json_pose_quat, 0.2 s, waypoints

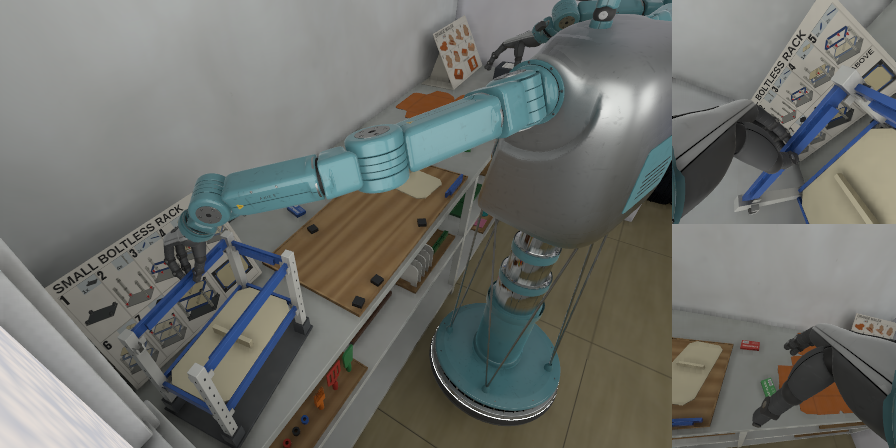R 412 -301 354, 8 39 -92, 99 -15 2, 96, tips 15 -12 123, 21 106 124, 4 106 125. L 297 851 269, -13 20 -97, -89 -45 3, 10, tips 15 -33 124, 22 -58 126, 4 -58 125. Base. Camera -318 897 835, 63 -42 -65, -60 -80 -6
{"right": {"position": [0.412, -0.301, 0.354], "rotation": [0.126, -0.742, -0.639, -0.160], "gripper": 0.096, "thumb": [0.015, -0.012, 0.123], "index": [0.021, 0.106, 0.124], "middle": [0.004, 0.106, 0.125]}, "left": {"position": [0.297, 0.851, 0.269], "rotation": [0.051, -0.846, 0.521, 0.106], "gripper": 0.010, "thumb": [0.015, -0.033, 0.124], "index": [0.022, -0.058, 0.126], "middle": [0.004, -0.058, 0.125]}, "base": [0.000, 0.000, 0.000]}

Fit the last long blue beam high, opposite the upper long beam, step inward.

{"right": {"rotation": [0.124, -0.740, -0.641, -0.161]}, "left": {"position": [0.296, 0.851, 0.262], "rotation": [0.055, -0.845, 0.519, 0.115], "gripper": 0.000, "thumb": [0.015, -0.044, 0.121], "index": [0.021, -0.052, 0.124], "middle": [0.005, -0.052, 0.123]}, "base": [0.000, 0.001, 0.001]}
